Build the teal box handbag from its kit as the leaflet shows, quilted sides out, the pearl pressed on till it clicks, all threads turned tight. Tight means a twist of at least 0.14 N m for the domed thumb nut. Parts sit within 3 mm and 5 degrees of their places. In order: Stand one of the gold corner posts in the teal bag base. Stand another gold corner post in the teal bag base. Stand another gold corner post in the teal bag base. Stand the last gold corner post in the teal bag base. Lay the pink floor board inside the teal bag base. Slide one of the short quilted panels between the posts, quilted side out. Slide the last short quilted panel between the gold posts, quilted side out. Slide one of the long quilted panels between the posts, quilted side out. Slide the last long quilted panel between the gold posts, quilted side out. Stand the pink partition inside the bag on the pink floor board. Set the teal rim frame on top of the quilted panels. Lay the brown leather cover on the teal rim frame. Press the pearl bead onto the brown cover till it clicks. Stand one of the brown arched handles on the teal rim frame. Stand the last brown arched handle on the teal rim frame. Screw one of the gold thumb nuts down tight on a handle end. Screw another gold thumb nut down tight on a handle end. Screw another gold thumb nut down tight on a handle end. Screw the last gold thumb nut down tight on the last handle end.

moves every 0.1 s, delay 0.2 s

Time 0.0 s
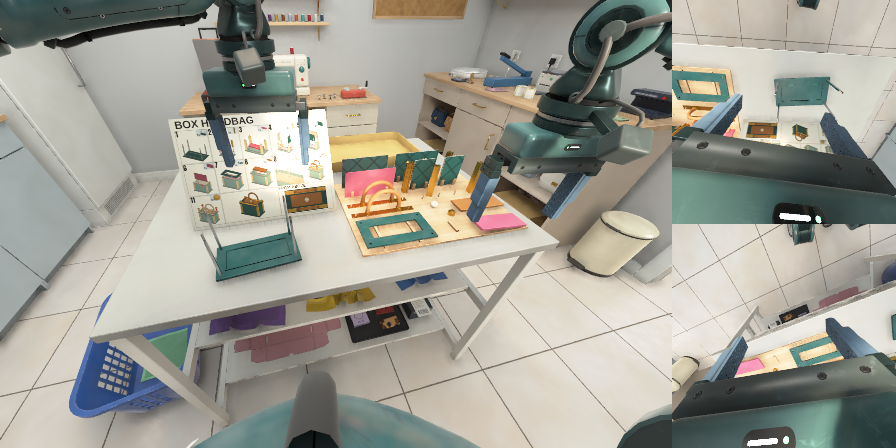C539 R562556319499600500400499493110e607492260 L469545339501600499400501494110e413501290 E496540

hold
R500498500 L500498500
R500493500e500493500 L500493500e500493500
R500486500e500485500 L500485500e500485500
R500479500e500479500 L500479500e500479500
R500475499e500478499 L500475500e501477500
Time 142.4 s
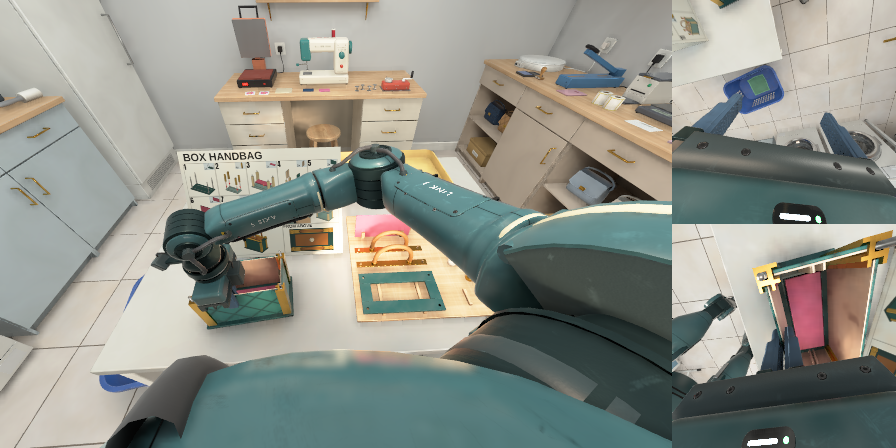C545 R449620312500600500484500599009e520554333 L367540284501600500460501408110e379506213 E471546

hold
hold
R500496500
R500489500
R500476500
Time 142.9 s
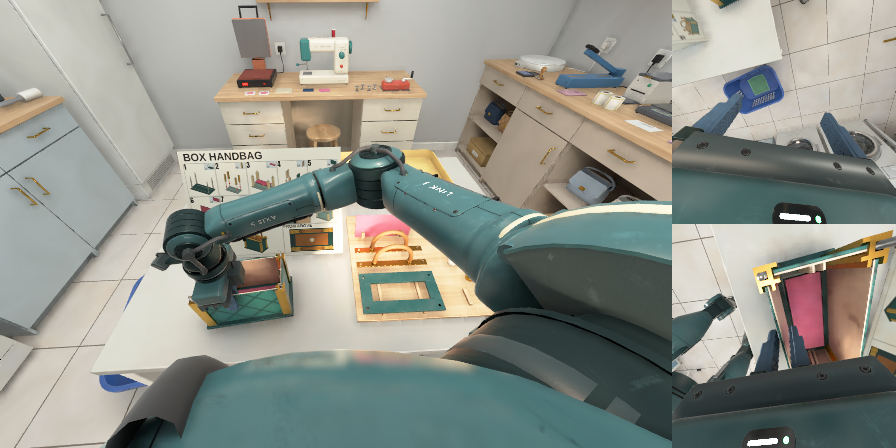C545 R449620312500600500484500599015e520554333 L367540284501600500460501408110e379506213 E471546

R501467501
R504467503
R510473507500501499509
R521485516
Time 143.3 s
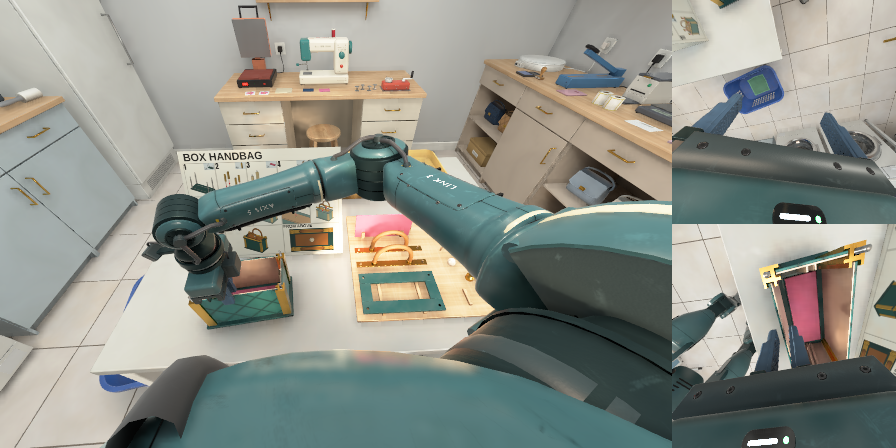C545 R449611312500600500483500599015e521550335 L367540284501600500460501408110e379506213 E471546

R531494525500501500500
R541499533499502500500
R547500537
R550501538500502500500
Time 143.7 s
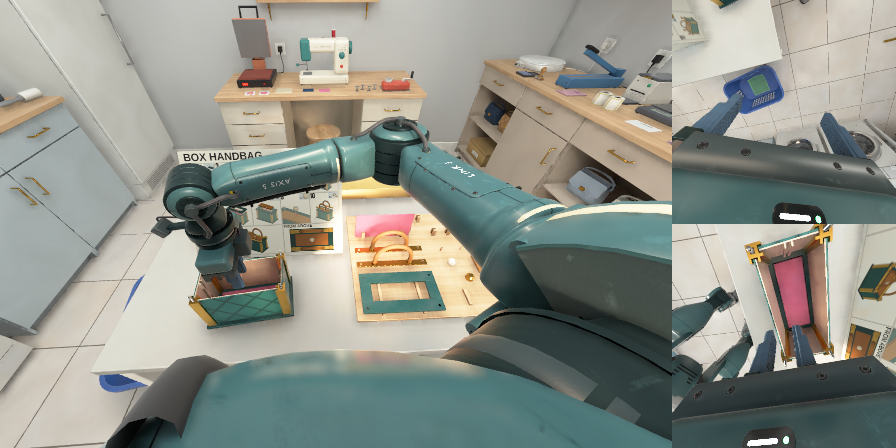C545 R457603318500600500485500599024e530546338 L367540284501600501460501408110e379506213 E471546

R550501539500502500500
R550500539500502499500
R550500539500502499500
R550500539500502499500
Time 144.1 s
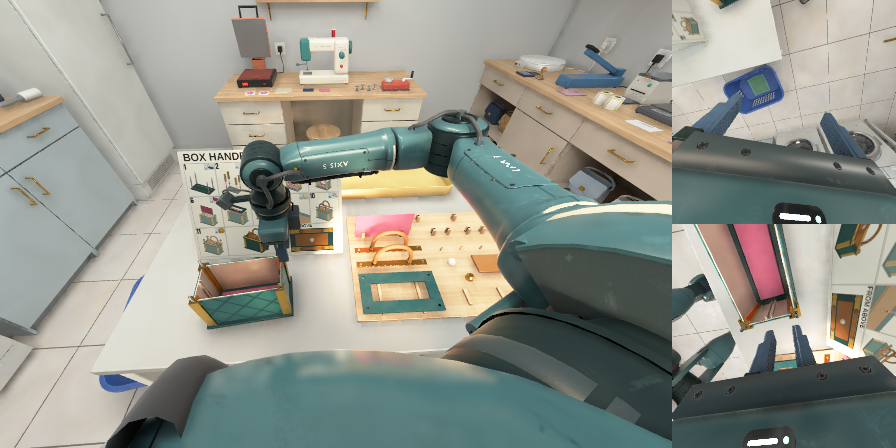C545 R478603335500600500488500599024e553545341 L367540284501600501460501408110e379506213 E471546

R551500539500502500500
R550500539500502500500
R550500540500502500500e535492488
R550500540500502499500
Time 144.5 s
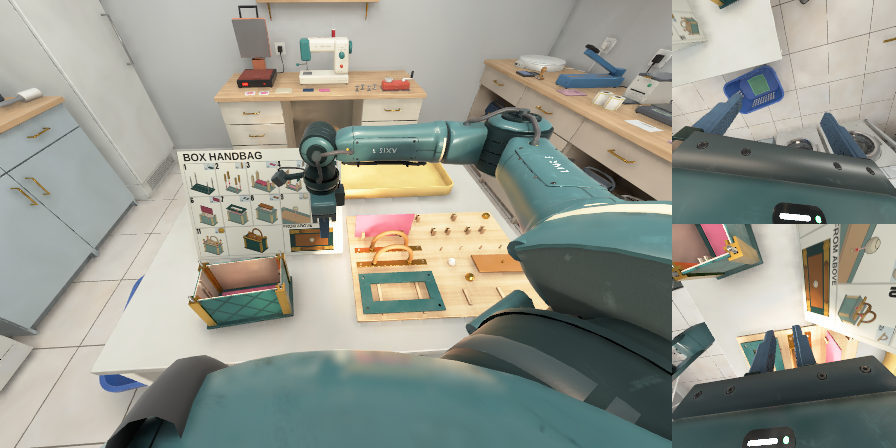C545 R499603351500600499490501600024e573544338 L367540284501600501460501408110e379506213 E471546

R550500539501502499500
R545503535500502499500
R539507530500502500500
R527517521
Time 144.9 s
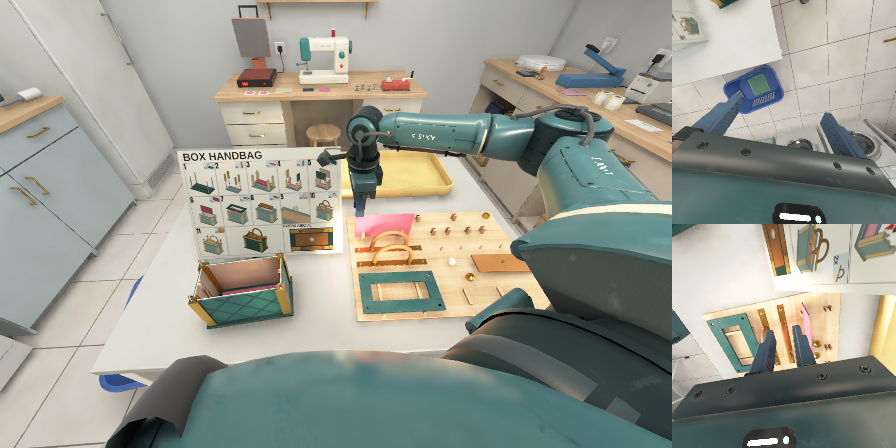C545 R520603368500600500493500600024e586541333 L367539284501600500460501408110e379505213 E471546

R517525513
R508524506
R503516502
R500507500
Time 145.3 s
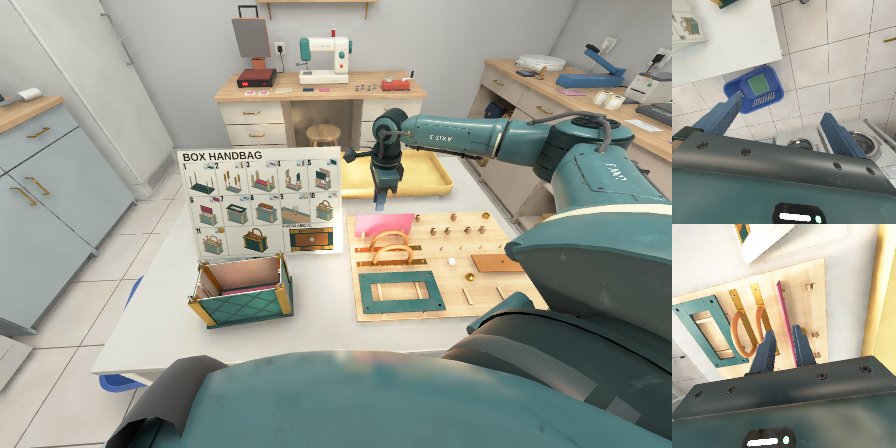C545 R533610377500600499495501600024e590543331 L367539284501600501460501408110e379505213 E471546

hold
hold
R500500500
hold
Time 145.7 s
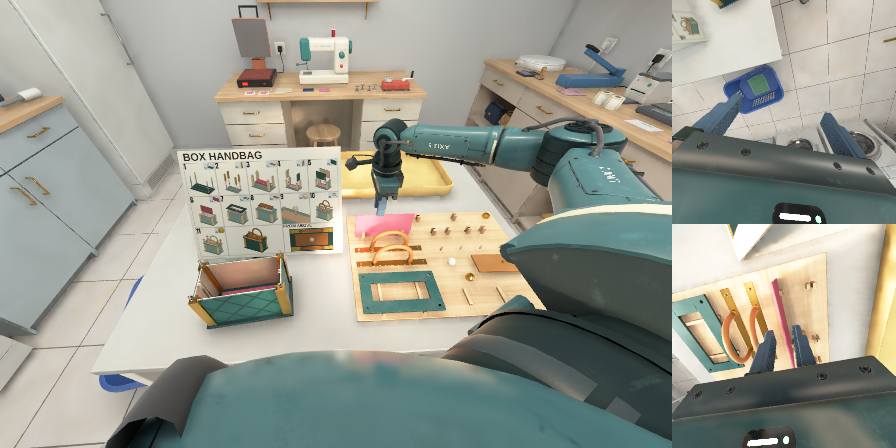C545 R533614378500600500495500600024e590544331 L367539284501600500460501408110e379505213 E471546

hold
R500502500
R500505499
R499512499
R499518499501501500500
R500520499
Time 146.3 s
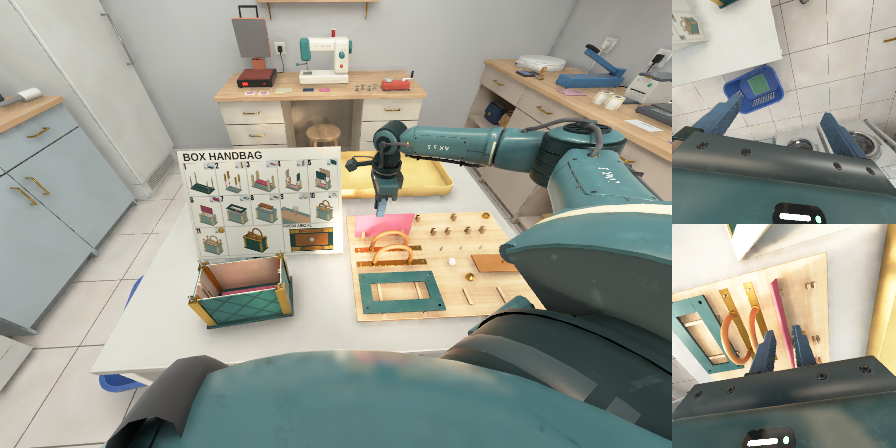C545 R533615378500600500495500600024e590545331 L367539284501600500460501408110e379505213 E471546

R501519499
R500514500
R500507500
R500503500
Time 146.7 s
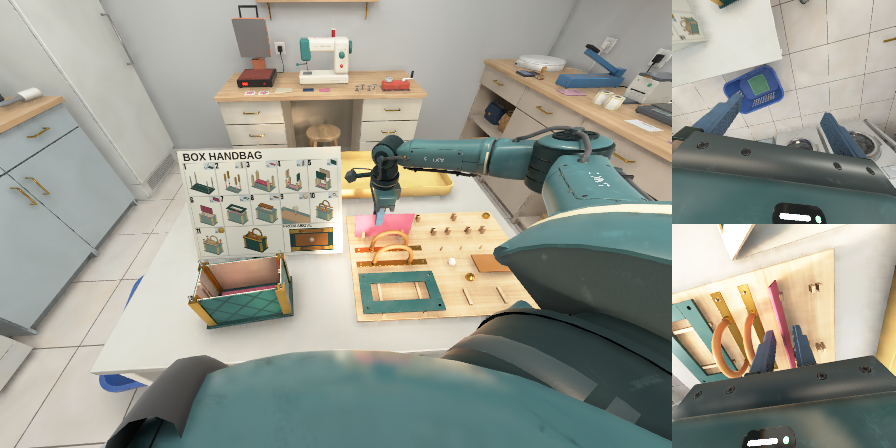C545 R533623377500600500496500600024e589547331 L367539284501600500460501408110e379505213 E471546

R500501500
hold
R500499500500500500476
hold
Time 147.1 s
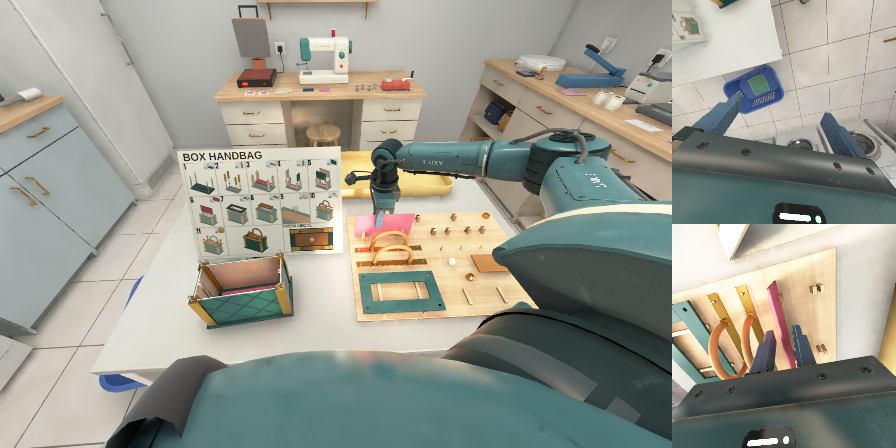C545 R533625378500600501496499600024e589548331 L367539284501600500460501408110e379505213 E471546

hold
hold
hold
hold
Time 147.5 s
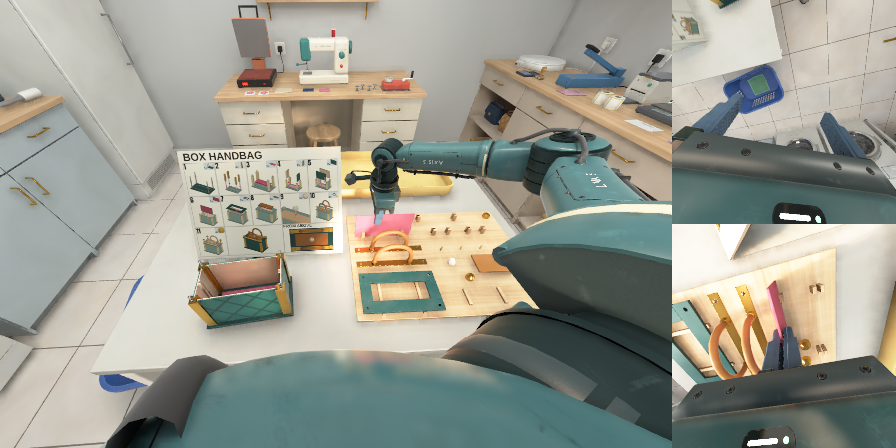C545 R533624377500600501496499600003e589548331 L367539284501600500460501408110e379505213 E471546

R500497500
R500492500
R500481500
R499471500
R496461498
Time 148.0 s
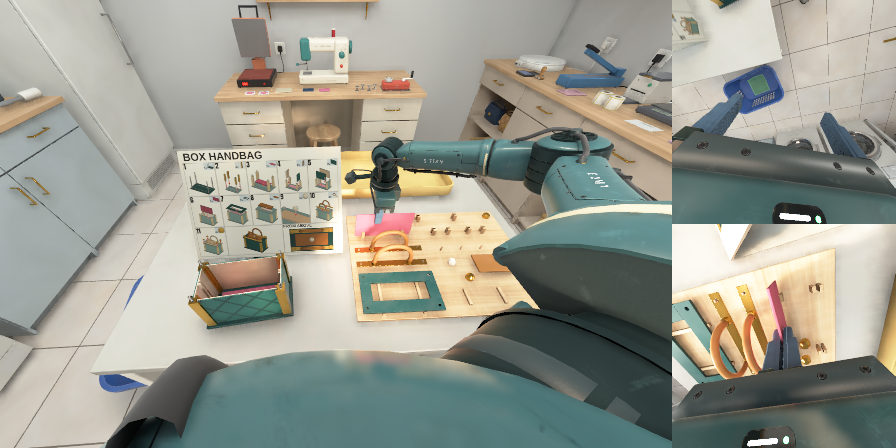C545 R533623377500600501496499600002e589547331 L367539284501600500460501408110e379505213 E471546

R492456495e501485501
R481454489499499500500e497485503
R470455482499498500500e490484507
R459458474e483488510
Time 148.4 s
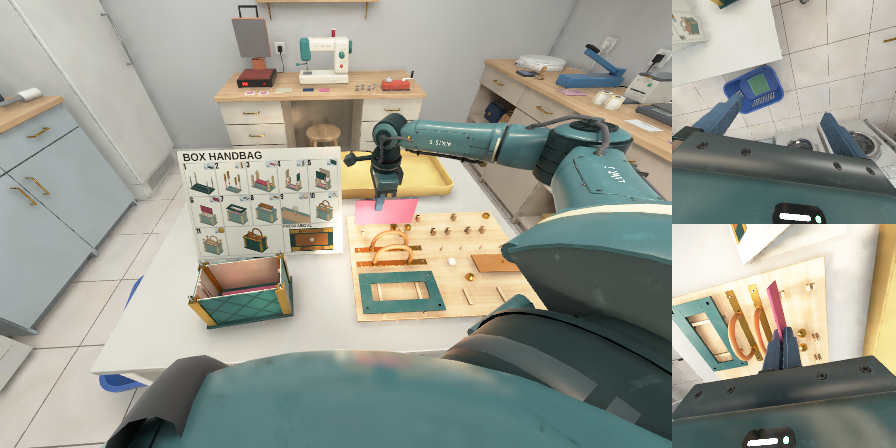C545 R532608377500600501496499600002e591543330 L367539284501600500460501408110e379505213 E471546

R452461470500498500500e476488513
R448472467500498500500
R447484467500498500500
R446493467499498500500
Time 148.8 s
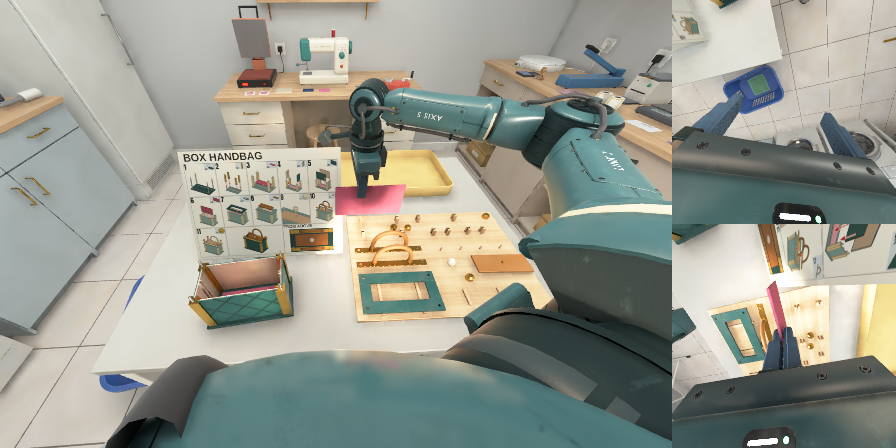C545 R516590367500600501493499600002e584537334 L367540284501600500460501408110e379506213 E471546

R447498467499498500500
R447500466500498500500
R447500466500498501500
R447500467500498501500
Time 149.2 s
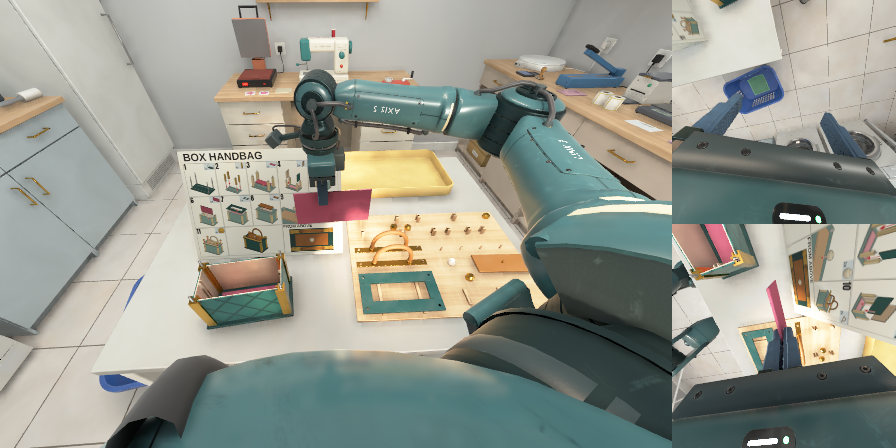C545 R493585352501600500490500600002e567536340 L367540284501600500460501408110e379506213 E471546

R447500467500498500500
R447500467500498500500
R448500467500498501500e446496491
R453501470500498501500
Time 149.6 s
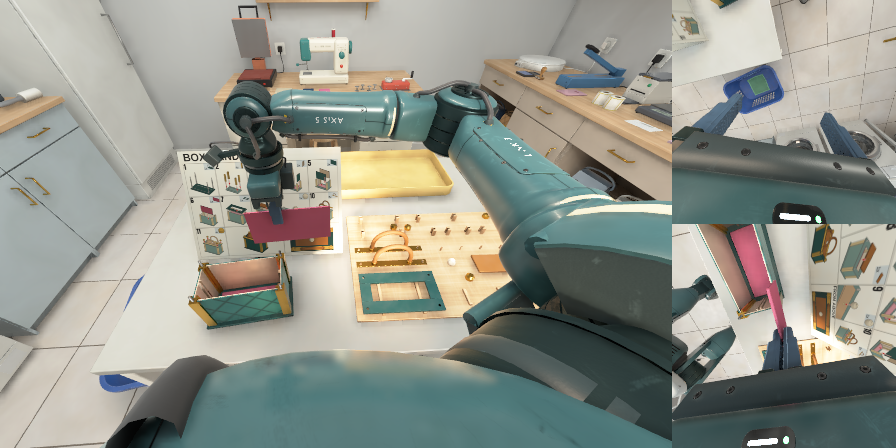C545 R471586338501600500487500599002e545536342 L367540284501600500460501408110e379506213 E471546

R459503474500498501500
R471511482
R483519489500499500500
R493519496
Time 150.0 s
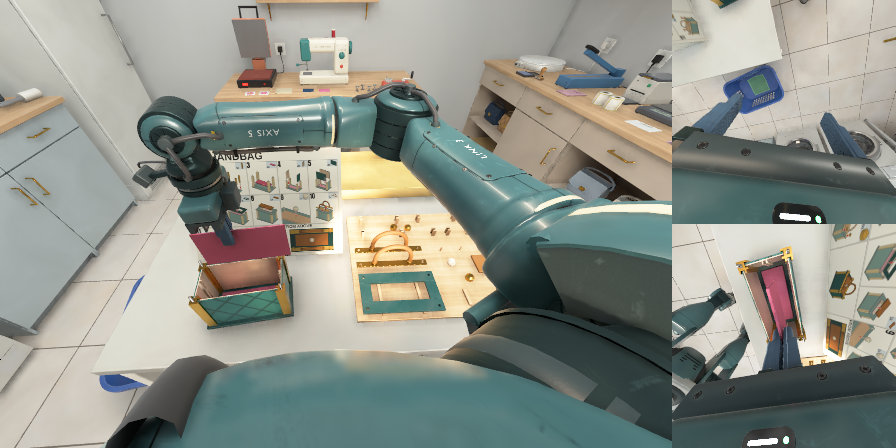C545 R451586325500600500485500599002e525536338 L367540284501600500460501408110e379506213 E471546

R498514499
R500508500
hold
hold
